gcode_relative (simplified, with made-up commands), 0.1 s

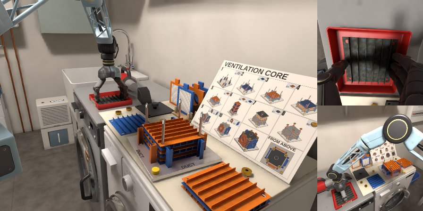R 747 378 28, 1 -1 -100, 95 -31 1, 123, tips 0 -75 176, 30 70 178, 0 71 178, -30 70 178. Base. Camera 92 -519 402, 71 60 -36, 65 -76 3

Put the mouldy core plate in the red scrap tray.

G91 G1 X-1.0 Y0.6 Z7.9 A0.0 B0.0 C0.0 S124.1
